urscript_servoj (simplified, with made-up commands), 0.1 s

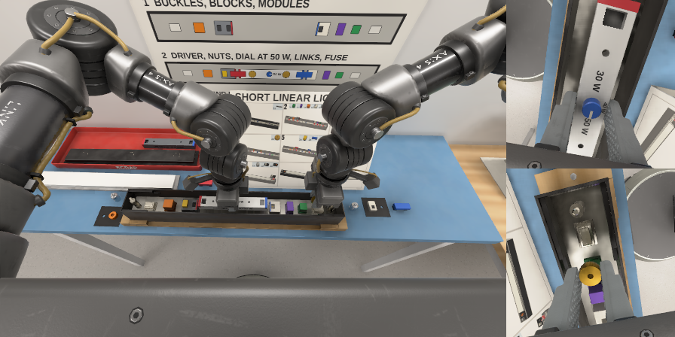R joints 102 19 -120 134 -63 -9 111, 365 -164 965, 0 0 -100, -100 2 0, 21. L joints 93 4 -112 120 -69 -8 112, 371 56 939, 0 0 -100, 100 -3 0, 29. Torso joints 813. Base. Head 0 57. Camera 120 0 1495, 54 0 -84, 0 -100 0
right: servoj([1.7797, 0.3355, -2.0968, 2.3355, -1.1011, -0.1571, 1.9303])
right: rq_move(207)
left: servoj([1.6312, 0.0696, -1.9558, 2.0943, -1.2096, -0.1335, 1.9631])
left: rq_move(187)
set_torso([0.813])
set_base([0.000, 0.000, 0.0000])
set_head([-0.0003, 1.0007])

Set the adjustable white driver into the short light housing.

right: rq_move(228)
left: servoj([1.6274, 0.0689, -1.9578, 2.0931, -1.2091, -0.1382, 1.9623])
left: rq_move(208)
